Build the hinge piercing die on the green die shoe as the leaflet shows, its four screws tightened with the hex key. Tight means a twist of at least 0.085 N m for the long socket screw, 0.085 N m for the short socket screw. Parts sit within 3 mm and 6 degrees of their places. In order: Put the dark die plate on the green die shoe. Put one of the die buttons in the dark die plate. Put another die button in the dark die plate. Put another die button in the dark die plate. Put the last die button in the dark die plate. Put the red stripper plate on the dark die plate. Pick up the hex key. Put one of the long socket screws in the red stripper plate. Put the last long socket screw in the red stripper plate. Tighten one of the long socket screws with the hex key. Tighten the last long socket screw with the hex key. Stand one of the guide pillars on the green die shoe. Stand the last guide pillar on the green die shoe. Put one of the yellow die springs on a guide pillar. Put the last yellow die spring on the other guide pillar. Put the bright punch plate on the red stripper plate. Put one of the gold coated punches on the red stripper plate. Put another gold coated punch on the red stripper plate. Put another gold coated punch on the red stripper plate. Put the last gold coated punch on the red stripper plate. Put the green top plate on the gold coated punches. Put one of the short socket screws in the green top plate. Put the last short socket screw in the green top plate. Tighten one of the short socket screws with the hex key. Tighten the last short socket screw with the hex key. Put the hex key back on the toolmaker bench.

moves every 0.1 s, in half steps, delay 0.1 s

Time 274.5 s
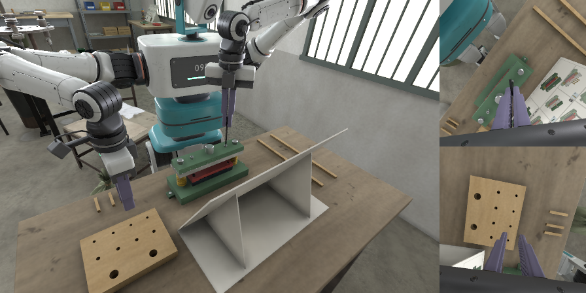C535 R446611345499600500441500581025e377535374 L508586402500600500599500483004e567503446

L500500502500384500500
L500500500500384500500e473472519
L500500500500382500500e488488510
L502500502500390500500e498498502
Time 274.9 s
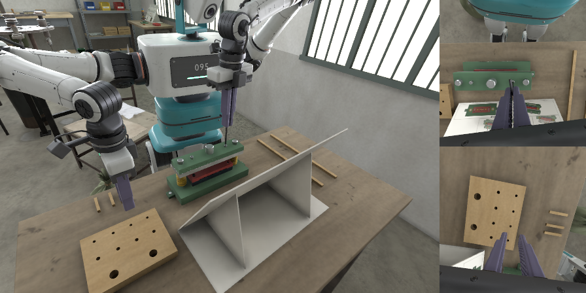C535 R446611345499600500441500581025e377535373 L508586402500600500575500566004e561496451

L502506500500432500500
L500512500500484500500
L498512500500544500500
L500508500500590500500
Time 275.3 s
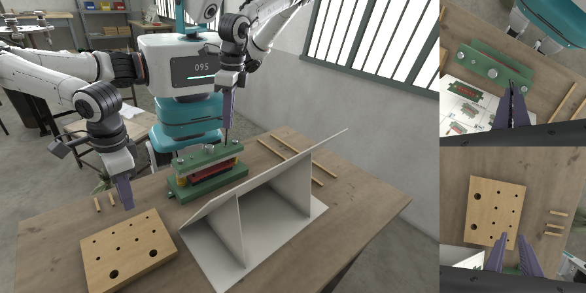C535 R446611345499600500441500581025e377535373 L508587402500600500538500593004e560495451

L500504500502610500500e534540473
L500502500502612500500
L500502500500612500500e528540474
L500502500500614500500
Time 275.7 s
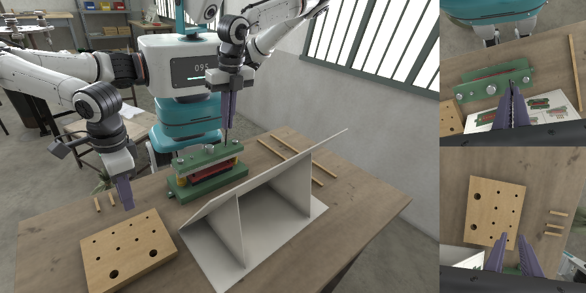C535 R446611345499600500441500581025e377535374 L508588402500600500593500536004e567503445

L500502500500614500500e522538478
L500502500502612500500
L500502500502612500500e514536479
L500502500500612500500
